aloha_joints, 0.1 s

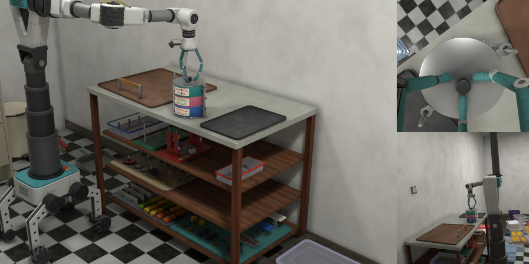R joints 80 94 -87 91 91 -82 -24, 380 -706 177, 2 2 -100, 93 36 2, 39, tips 0 -26 199, 23 13 199, -23 13 199. Torso joints 429. Base. Camera -1547 -2444 995, 69 61 -39, 66 -75 0
[1.399, 1.644, -1.520, 1.596, 1.592, -1.424, -0.422, 0.22, 0.000, -0.026, 0.199, 0.023, 0.013, 0.199, -0.023, 0.013, 0.199, 0.429, 0.000, 0.000, 0.000]

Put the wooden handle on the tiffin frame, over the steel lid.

[1.415, 1.650, -1.494, 1.610, 1.592, -1.466, -0.409, 0.23, 0.000, -0.027, 0.199, 0.024, 0.013, 0.199, -0.024, 0.014, 0.199, 0.429, 0.000, 0.000, 0.000]
